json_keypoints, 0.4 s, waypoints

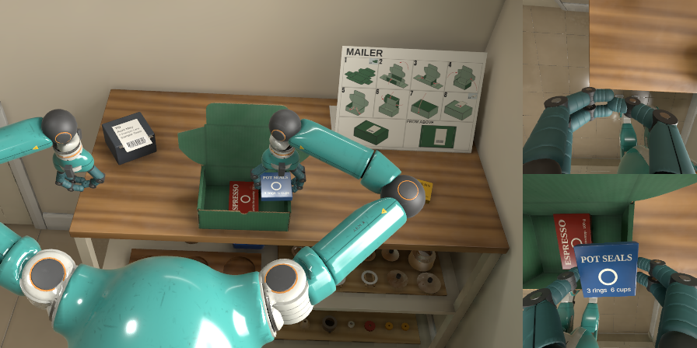R 473 -221 125, 12 1 -99, 7 -100 0, 74, tips 0 -49 145, 12 42 145, -12 43 145. L 416 253 149, 14 -1 -99, 1 -100 1, 0, tips 0 6 129, 12 -3 130, -12 -3 130. Base. Camera -504 -153 1234, 67 -2 -74, 2 -100 4
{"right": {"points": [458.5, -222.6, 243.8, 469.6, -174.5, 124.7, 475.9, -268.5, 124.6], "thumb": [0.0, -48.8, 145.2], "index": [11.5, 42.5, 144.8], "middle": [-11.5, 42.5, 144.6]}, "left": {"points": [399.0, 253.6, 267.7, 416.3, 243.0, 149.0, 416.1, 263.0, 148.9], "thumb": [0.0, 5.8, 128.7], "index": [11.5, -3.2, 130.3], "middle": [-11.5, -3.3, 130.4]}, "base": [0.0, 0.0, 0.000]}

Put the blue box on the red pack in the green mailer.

{"right": {"points": [457.1, -137.0, 241.4, 472.6, -95.7, 123.0, 474.0, -174.5, 121.9], "thumb": [0.0, -36.9, 145.2], "index": [11.5, 33.3, 143.8], "middle": [-11.5, 33.3, 143.6]}, "left": {"points": [398.5, 253.8, 267.8, 416.0, 242.8, 149.2, 415.8, 262.8, 149.0], "thumb": [0.0, 6.0, 128.5], "index": [11.5, -3.4, 130.0], "middle": [-11.5, -2.5, 129.1]}, "base": [-0.6, 0.5, 0.000]}
